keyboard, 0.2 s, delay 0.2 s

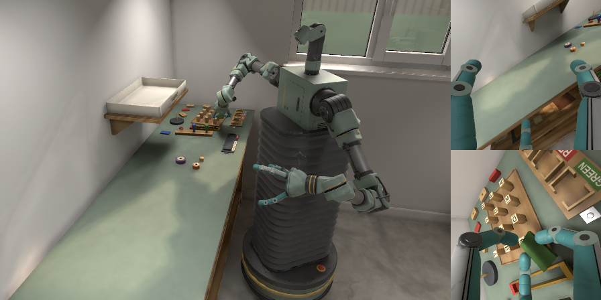R -17 798 1907, -10 73 68, 11 69 -72, 31, tips 0 -21 132, 22 11 132, -22 11 132. L 145 635 950, -89 18 43, 43 -4 90, 142, tips 0 82 147, 71 -41 147, -71 -41 147. Base. Camera 875, 1 48 88, 100 -2 0

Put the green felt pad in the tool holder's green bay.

R> d30 f8 w16 e7 x4
